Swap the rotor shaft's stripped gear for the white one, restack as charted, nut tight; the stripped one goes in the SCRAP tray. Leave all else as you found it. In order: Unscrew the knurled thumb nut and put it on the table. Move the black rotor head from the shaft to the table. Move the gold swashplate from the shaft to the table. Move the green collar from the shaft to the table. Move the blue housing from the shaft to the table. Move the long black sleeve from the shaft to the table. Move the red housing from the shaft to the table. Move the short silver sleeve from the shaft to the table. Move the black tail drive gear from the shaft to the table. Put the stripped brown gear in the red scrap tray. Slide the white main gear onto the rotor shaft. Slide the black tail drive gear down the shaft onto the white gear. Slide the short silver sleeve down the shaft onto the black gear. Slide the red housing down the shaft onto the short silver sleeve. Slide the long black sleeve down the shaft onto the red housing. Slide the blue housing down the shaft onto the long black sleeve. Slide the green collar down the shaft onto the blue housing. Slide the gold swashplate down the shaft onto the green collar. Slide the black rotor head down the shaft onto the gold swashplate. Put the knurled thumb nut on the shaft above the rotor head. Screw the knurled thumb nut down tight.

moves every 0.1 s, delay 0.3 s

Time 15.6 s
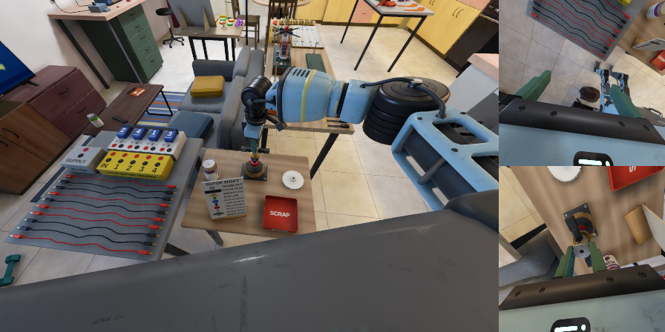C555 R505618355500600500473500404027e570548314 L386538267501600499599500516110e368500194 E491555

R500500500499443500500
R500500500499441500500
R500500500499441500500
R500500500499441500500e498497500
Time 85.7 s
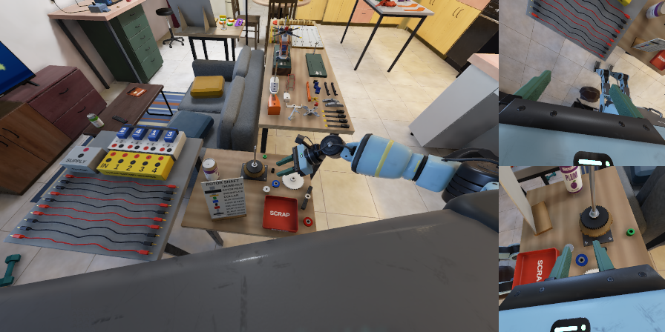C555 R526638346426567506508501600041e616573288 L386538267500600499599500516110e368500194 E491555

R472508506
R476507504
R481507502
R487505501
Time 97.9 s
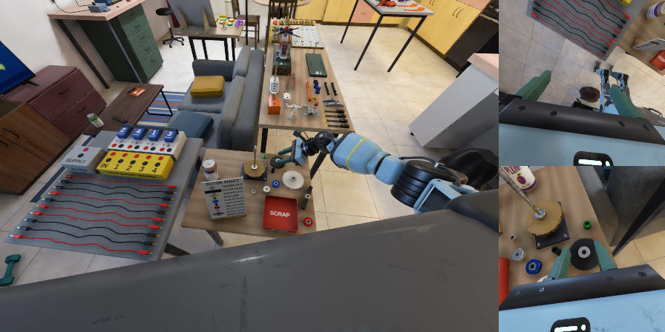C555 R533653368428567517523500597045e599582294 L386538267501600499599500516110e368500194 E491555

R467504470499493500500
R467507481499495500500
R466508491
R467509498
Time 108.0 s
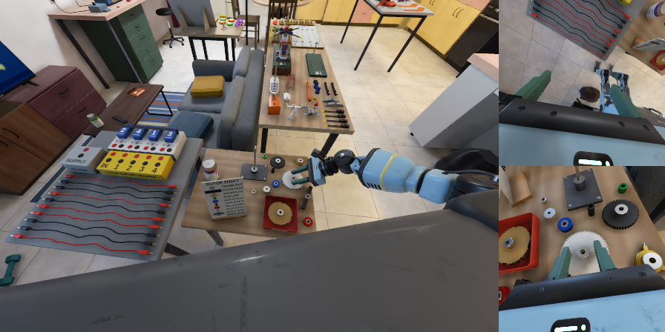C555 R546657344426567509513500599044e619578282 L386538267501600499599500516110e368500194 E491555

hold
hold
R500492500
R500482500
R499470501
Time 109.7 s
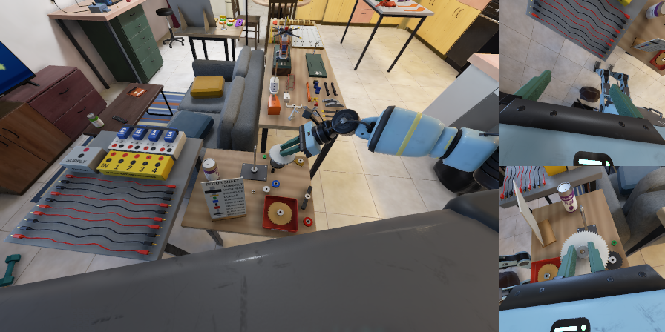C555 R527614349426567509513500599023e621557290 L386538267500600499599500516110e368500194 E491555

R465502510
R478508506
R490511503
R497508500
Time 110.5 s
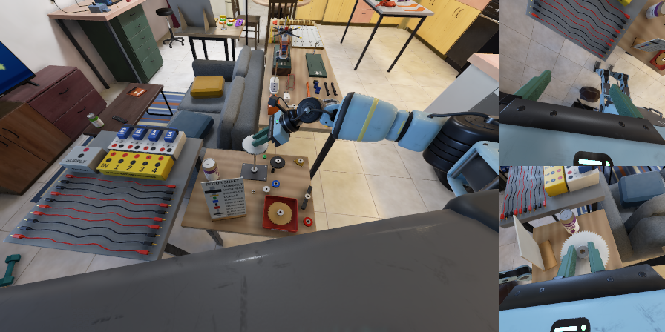C555 R503610355426567509513500599023e604558303 L386538267500600499599500516110e368500194 E491555

R500506499
R499507499e498500501
R500506500
hold
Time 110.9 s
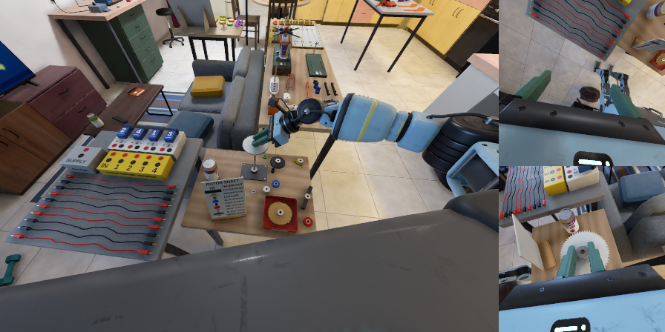C555 R503611355426567509513500599023e604558303 L386538267501600499599500516110e368500194 E491555

R500501500
hold
hold
R500507500
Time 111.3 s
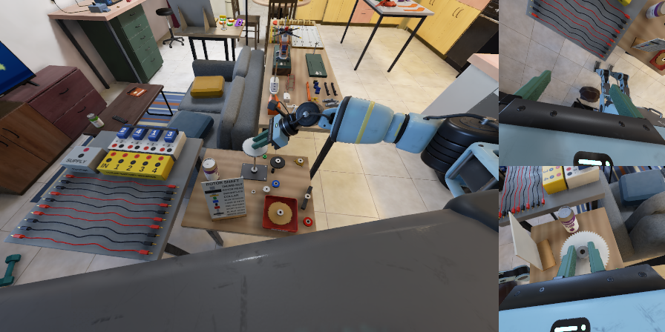C555 R503613355426567509513500599023e603559303 L386539267501600499599500516110e368500194 E491555

R500516500
R500526499
R499532500
R500537500
R500542499
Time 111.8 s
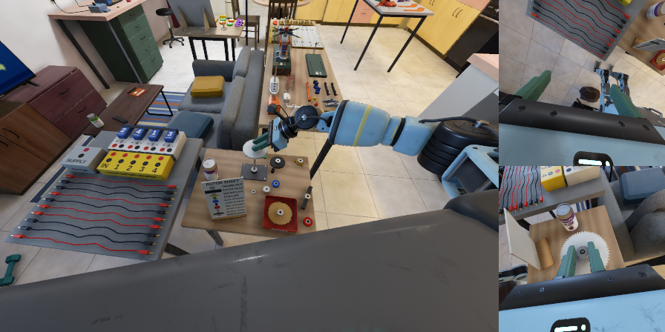C555 R503618355426567509513500599023e603561303 L386539267501600499599500516110e368500194 E491555

R500543499
R500541500
R500534500
R500526500
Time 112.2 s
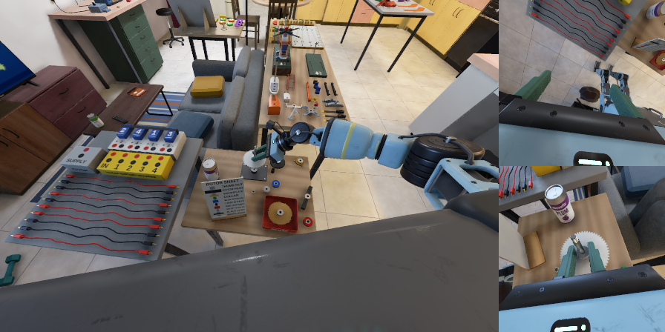C555 R503635355426567509513500599023e599570301 L386539267501600499599500516110e368500194 E491555

R500518499
R500512500
R500506500
hold
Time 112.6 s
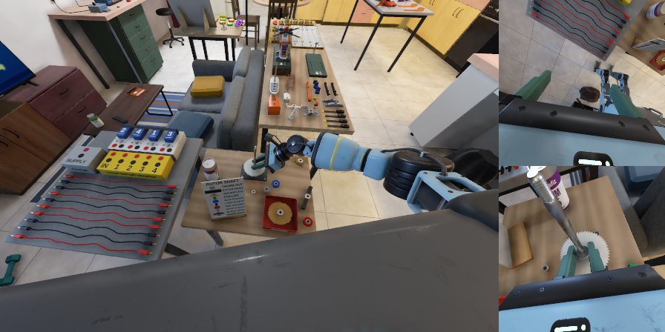C555 R503648355426567509513500599023e594579299 L386538267501600499599500516110e368500194 E491555

R500501499
hold
R500501499500499499521
hold
R500501500500500500500
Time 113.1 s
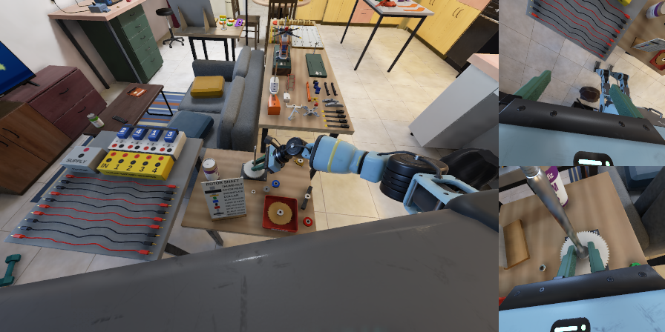C555 R503650355426567510513500599023e592581298 L386539267501600499599500516110e368500194 E491555

hold
R501499500
R507497499
R515494499
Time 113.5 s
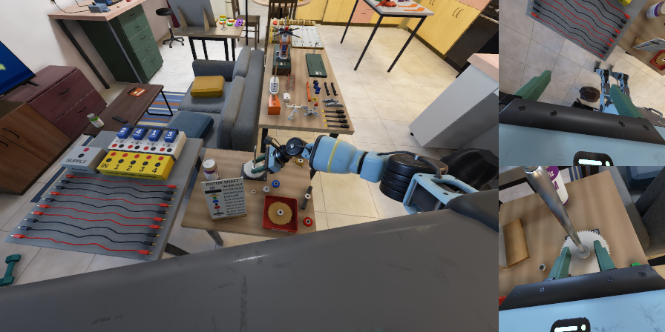C555 R503651355426567509512500599044e592581299 L386539267501600499599500516110e368500194 E491555

R525491498
R532489498
R538489504500502500500e526488493
R540489513500503500500
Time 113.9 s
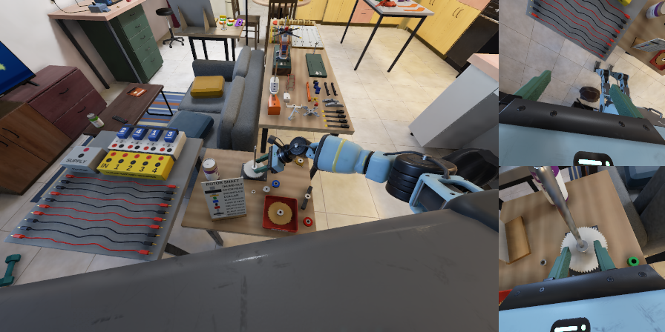C555 R508649355426567509512500599044e595580298 L386539267501600499599500516110e368500194 E491555

R538491523500504500500
R535495528500506500500
R528504525500506500500
R521512520500504500500
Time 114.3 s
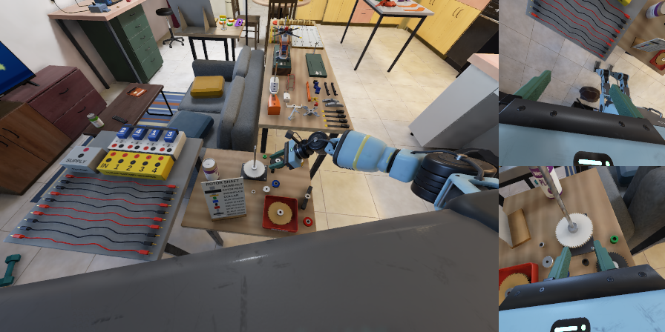C555 R522645357427567511515500599044e606576294 L386538267501600499599500516110e368500194 E491555

R511516510
R503514503
R500508501
hold
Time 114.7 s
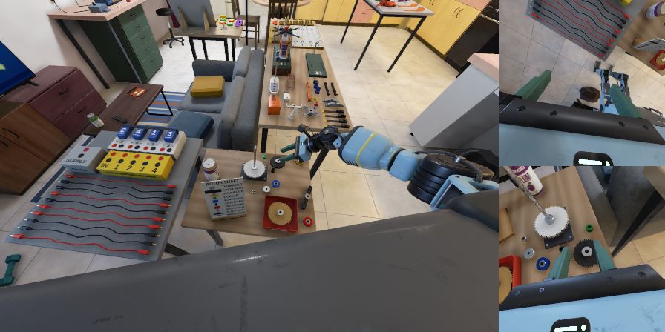C555 R535646367428567517522500597044e605577294 L386538267501600499599500516110e368500194 E491555

hold
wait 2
R498505501
R495510502
R493514502
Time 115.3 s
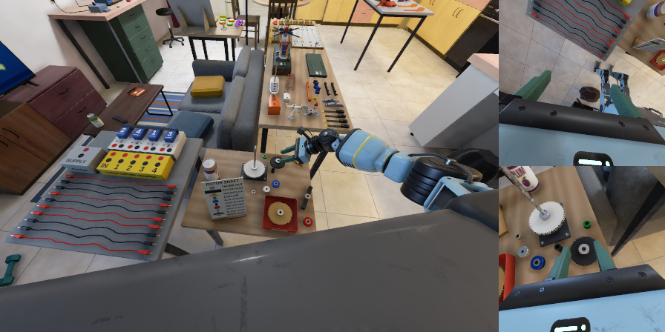C555 R535650368428567517523500597044e603579294 L386538267501600499599500516110e368500194 E491555

R493513502
R494511501
R497509501
hold
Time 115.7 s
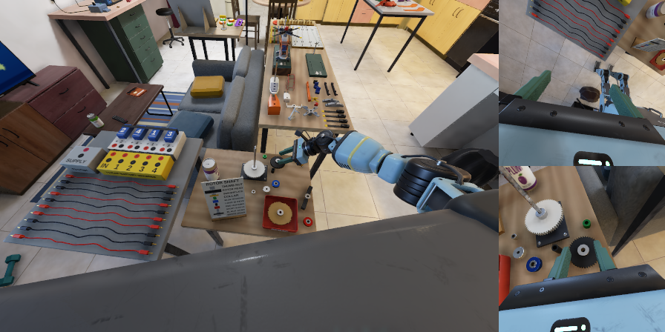C555 R534652369428567517522500597044e599582295 L386538267500600499599500516110e368500194 E491555

R500502500
hold
R500500500500500500466
hold
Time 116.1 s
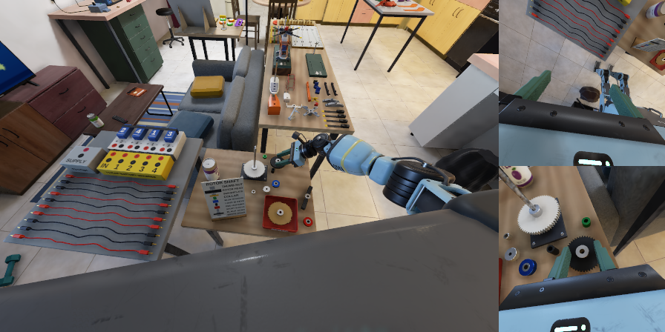C555 R532657369428567517523500597044e595584295 L386538267501600499599500516110e368500194 E491555

R500500500
hold
hold
hold
hold
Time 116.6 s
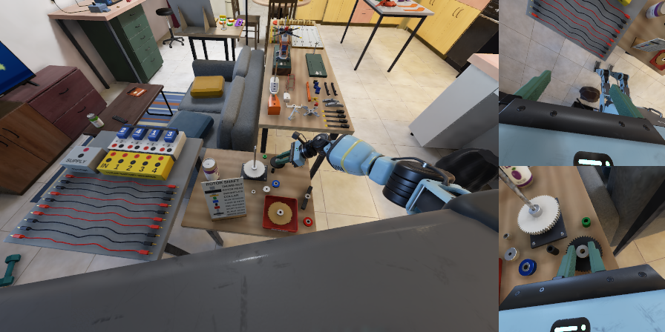C555 R532657369428567517523500597023e595584295 L386538267501600499599500516110e368500194 E491555

hold
R500492500
R500481500
R499468500
R497460499
R493455496500499500500
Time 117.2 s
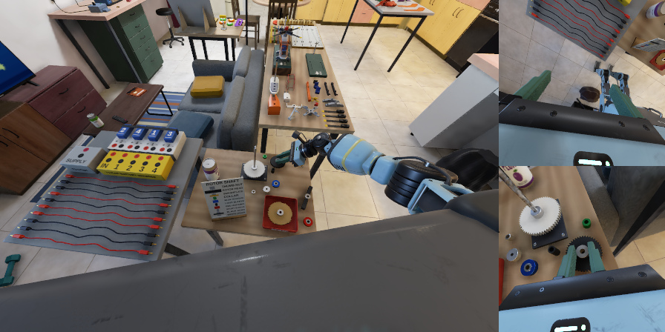C555 R532655369428567517523500597023e596583295 L386538267501600499599500516110e368500194 E491555

R488452494499498500500
R484451492499497500500e513471505
R482452491500497500500e509472506
R481453491500497501500e506476505
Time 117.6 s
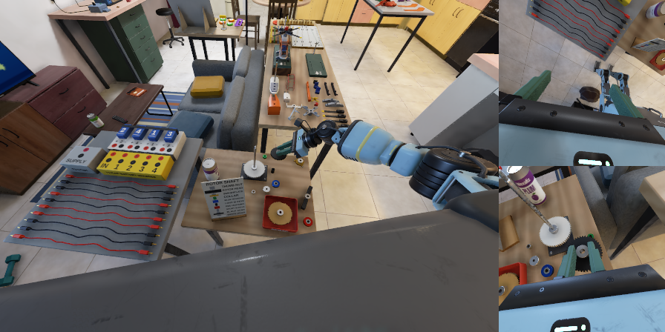C555 R530637368428567517522500598023e605574296 L386538267501600499599500516110e368500194 E491555

R479455490500497501500
R472463487500496500500
R465472484500496500500
R463486482499497500500
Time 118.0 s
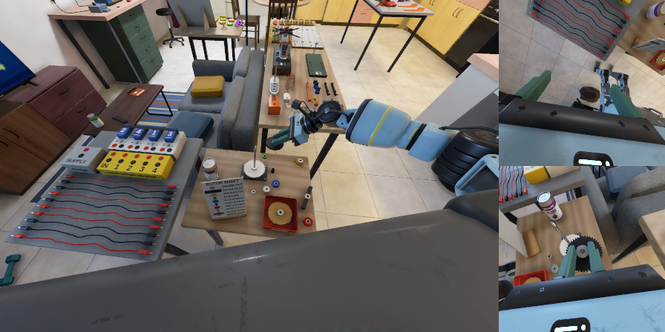C555 R523619365427567514519500598023e610563298 L386538267500600499599500516110e368500194 E491555

R467498484500498500500
R478507490
R490511495
R497509498
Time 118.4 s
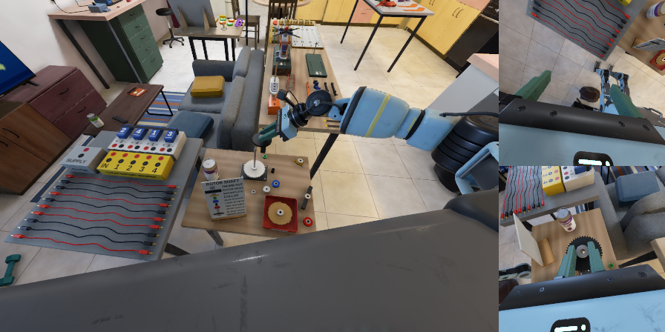C555 R508607357427567509513500599023e607557301 L386539267501600499599500516110e368500194 E491555

hold
hold
hold
R501503500
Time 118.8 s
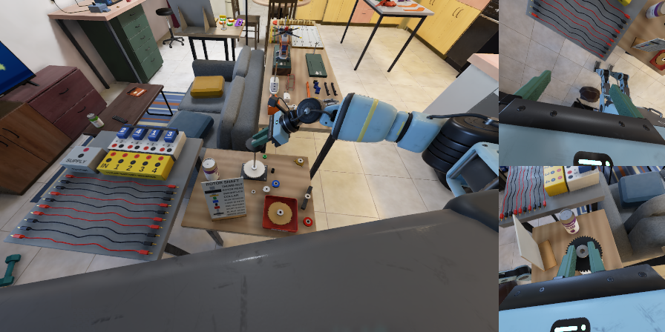C555 R503610355426567510513500599023e604559302 L386538267500600499599500516110e368500194 E491555

R501506500
R501507500
R500506500
hold
hold
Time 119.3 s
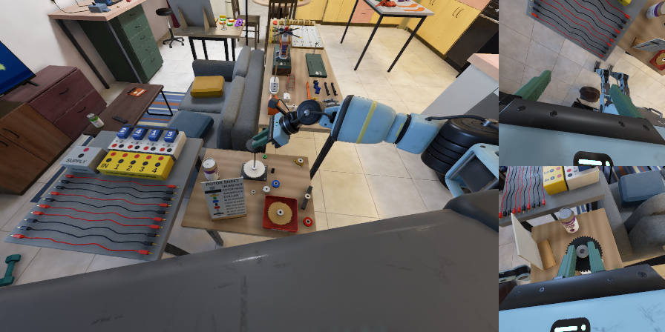C555 R504612355426567509513500599023e604559302 L386538267501600499599500516110e368500194 E491555

hold
R500507500
R500515500
R500522499
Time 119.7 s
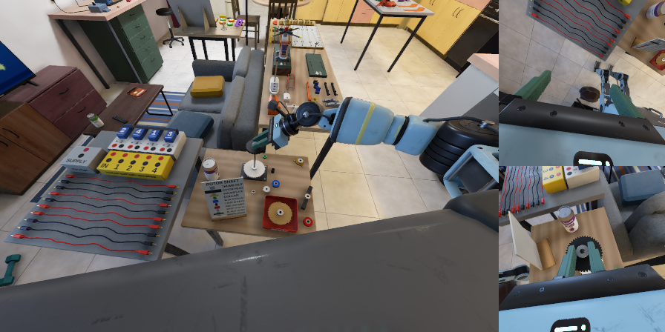C555 R504613355426567510513500599023e604560302 L386538267501600499599500516110e368500194 E491555

R500527500
R500533500e492515499
R500538500
R500539500
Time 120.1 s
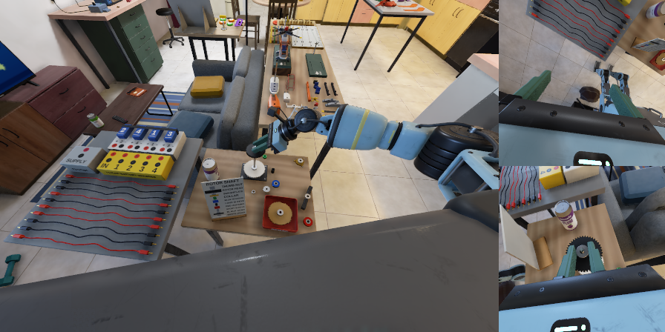C555 R504620355426567510513500599023e603563302 L386538267501600499599500516110e368500194 E491555

R500536500
R500529500
R500522500
R500515500
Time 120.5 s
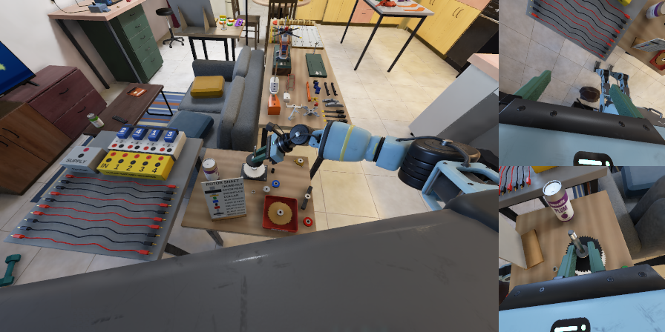C555 R503636355426567509512500599023e599571301 L386538267501600499599500516110e368500194 E491555

R501510499
R501505500
hold
R500500500
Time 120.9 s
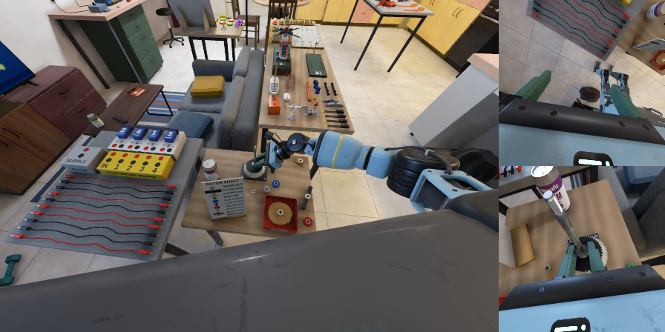C555 R503645355426567510513500599023e595578299 L386538267501600499599500516110e368500194 E491555

hold
R500500500500500500522
hold
hold
hold
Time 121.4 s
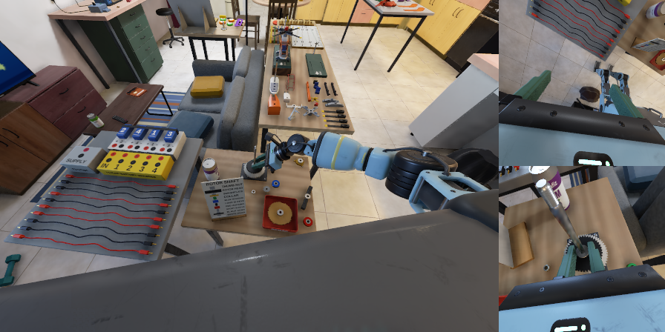C555 R504646355426567510513500599023e595579299 L386538267501600499599500516110e368500194 E491555

R501500499
R507497499
R516494498
R526491496
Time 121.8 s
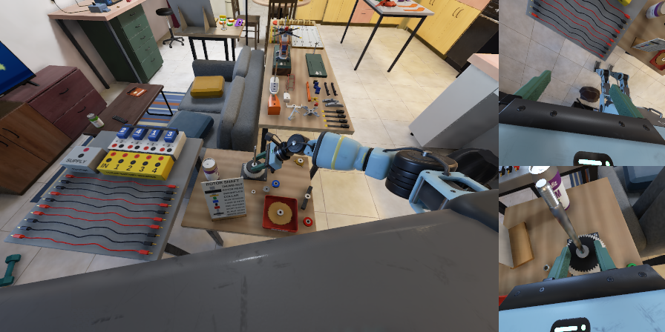C555 R504646355426567510513500599045e595579299 L386538267501600499599500516110e368500194 E491555

R530489491500499500496
R519492478499495500500
R501498464499490500497
R485504457500488500500e505499497
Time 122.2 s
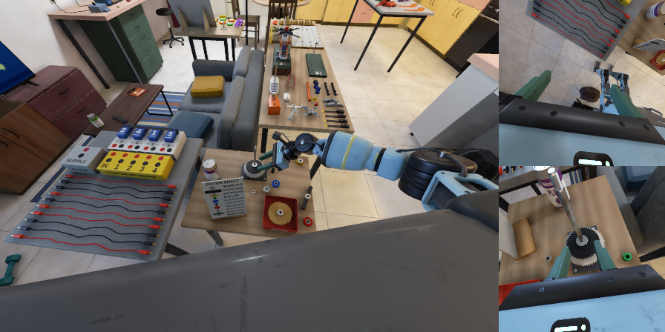C555 R512643354426567510513500599042e601577297 L386538267501600499599500516110e368500194 E491555

R479507459500488500500
R480513466500490500500
R486520475500493500500
R492519486
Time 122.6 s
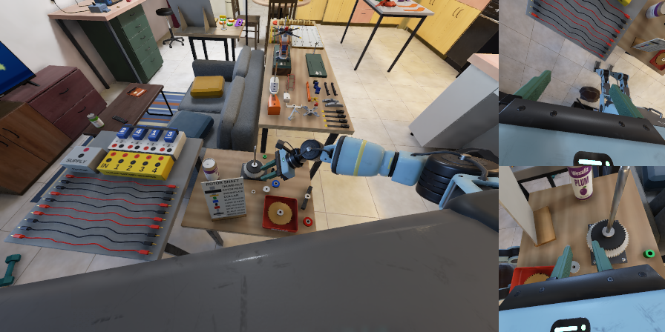C555 R511643338426567499499500600038e608575294 L386538267501600499599500516110e368500194 E491555

R497515495500499500497
R500508500500500500497
R500503500
R500500500500500500497
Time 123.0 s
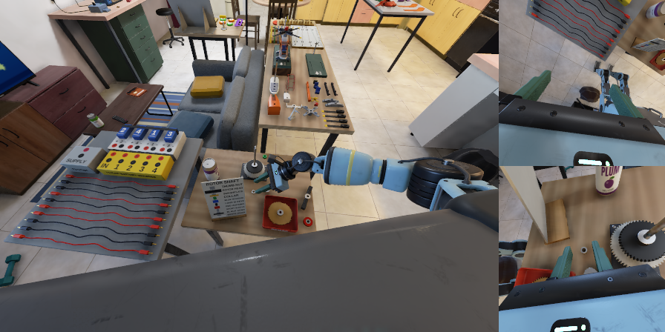C555 R506650329426567493490500600038e604579293 L386539267501600499599500516110e368500194 E491555

R500500500
hold
hold
hold
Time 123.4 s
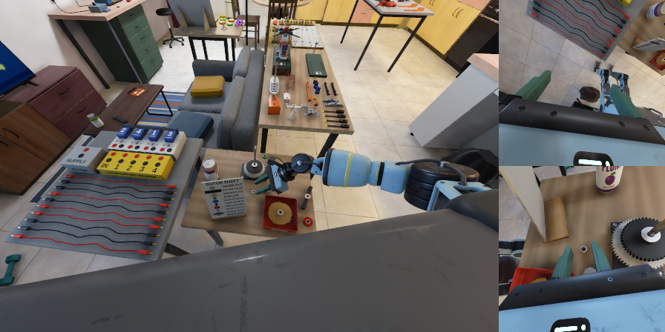C555 R506652329426567493490500599035e604581293 L386538267501600499599500516110e368500194 E491555

hold
R497505500
R494510500
R493513500
R493513500
R495512499
R497509499
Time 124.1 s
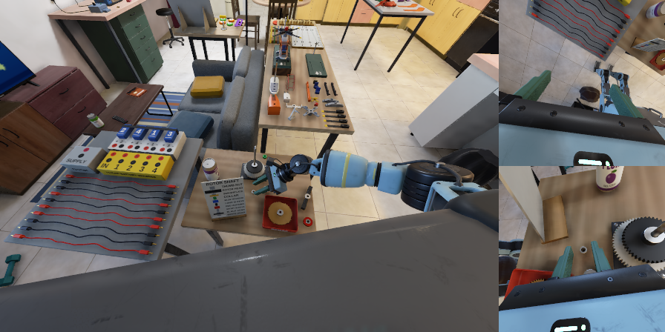C555 R504654329426567493490500599035e602582293 L386538267501600499599500516110e368500194 E491555

hold
R500502500
R500501500500500500475
hold
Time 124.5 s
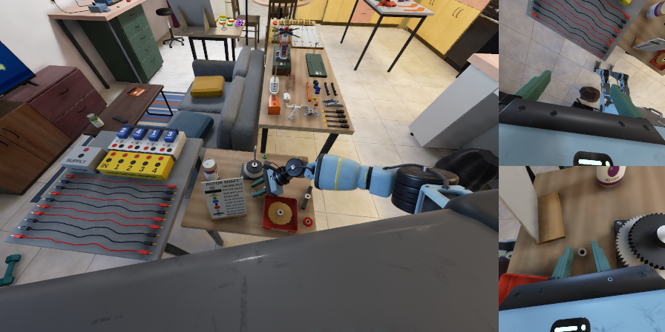C555 R502659329426567493490500599035e599585293 L386538267501600499599500516110e368500194 E491555

hold
hold
hold
hold
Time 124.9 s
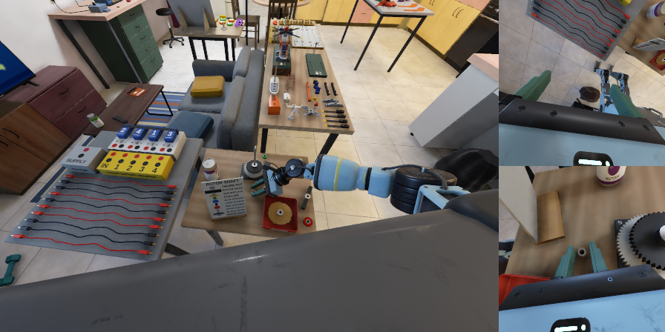C555 R502659329426567493490500599020e598586293 L386538267501600499599500516110e368500194 E491555

R500500500500500500495
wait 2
R500490500
R500479500
R501466502
R500457504499500500500
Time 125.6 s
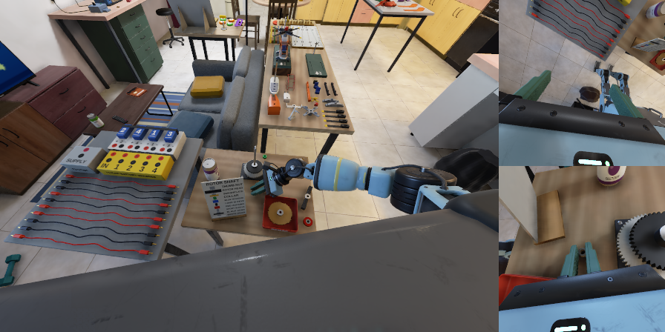C555 R502659329426567493490500599014e598586293 L386539267501600499599500516110e368500194 E491555

R500451511499503500500e512470511
R500449517500505500500e510469510
R501449521500506500500e508471508
R501449524500507500500e506473507
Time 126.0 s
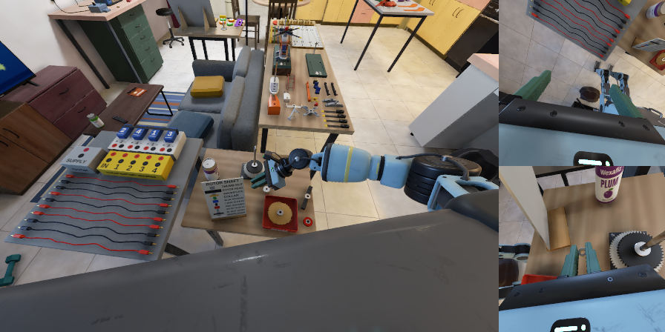C555 R502643330426567493491500600014e603578295 L386538267501600499599500516110e368500194 E491555

R501452524500507500500e504475507
R501454527500507501500e502477506
R501467533500508501500
R501484536500508500500
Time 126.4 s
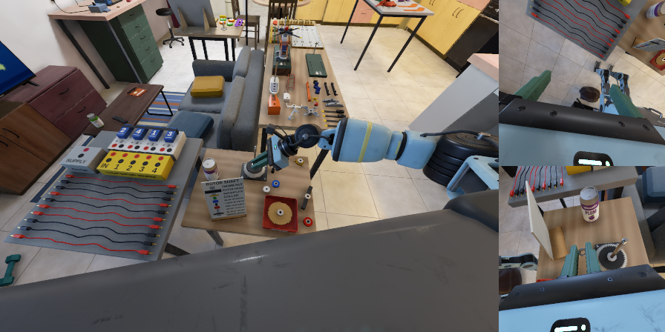C555 R503621340426567500501500600014e607565299 L386538267501600499599500516110e368500194 E491555

R500501526500505500500
R501510513
R501509504
hold
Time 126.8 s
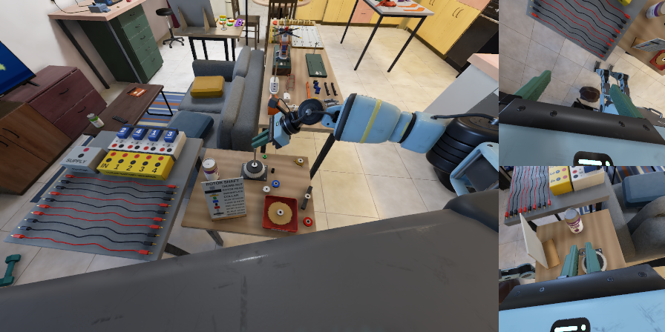C555 R503609353426567508511500599014e605558302 L386538267500600499599500516110e368500194 E491555

hold
hold
R500504499
R500507499
R500508499
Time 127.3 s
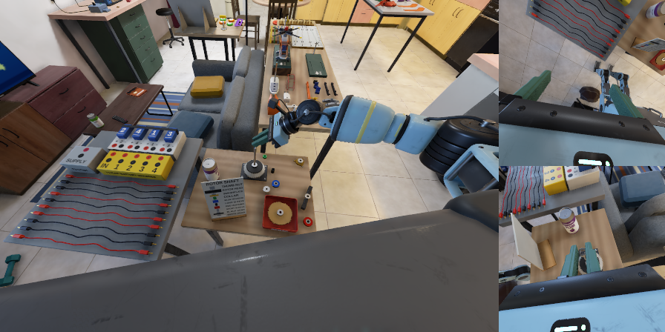C555 R503612355426567509512500599014e604560302 L386538267501600499599500516110e368500194 E491555

R500506500
R500504500
hold
hold
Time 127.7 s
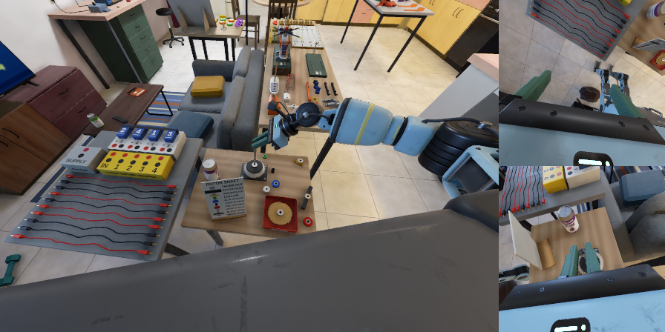C555 R503614355426567509512500599014e603561302 L386538267501600499599500516110e368500194 E491555

R500508500
R500516499
R499525499
R500532499
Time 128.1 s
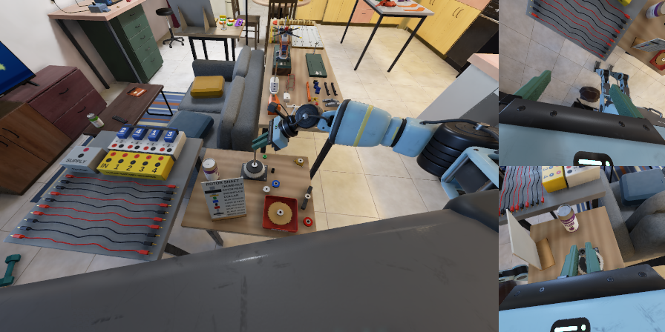C555 R503615355426567509512500599014e603561302 L386538267501600499599500516110e368500194 E491555

R500538499
R500540499
R500534499
R500527499
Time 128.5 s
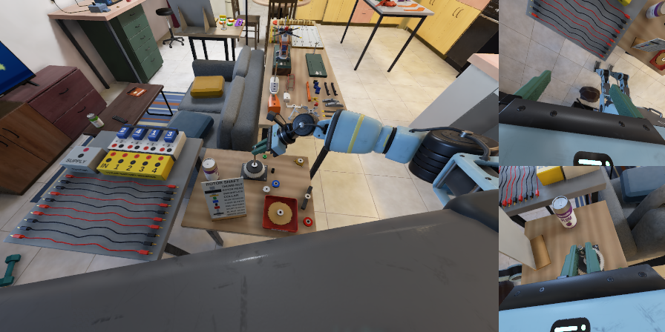C555 R503623355426567509512500599014e601567301 L386538267501600499599500516110e368500194 E491555

R500519499
R500513499
R500506499
hold
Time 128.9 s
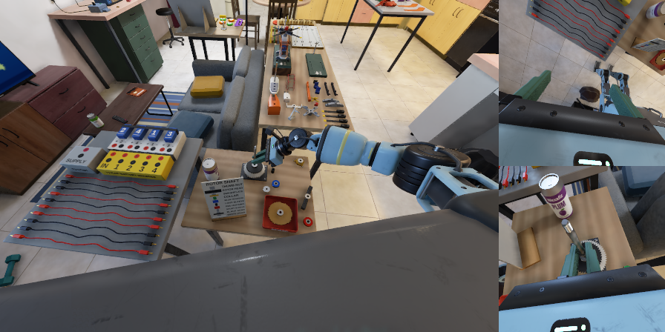C555 R503638355426567509512500599014e597576299 L386538267501600499599500516110e368500194 E491555

hold
R500500499500500499521
hold
R500500499499500500500
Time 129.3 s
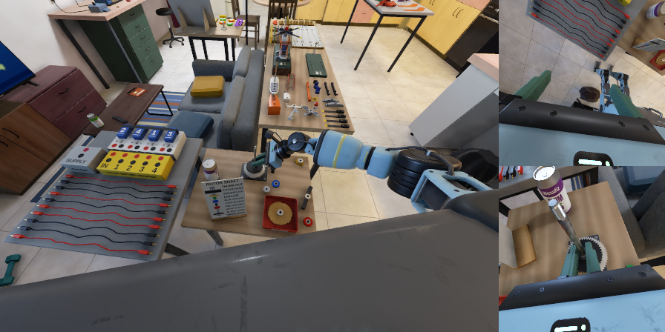C555 R503643355426567509512500599014e596578299 L386538267501600499599500516110e368500194 E491555

hold
R505498500
R513495499
R525491496
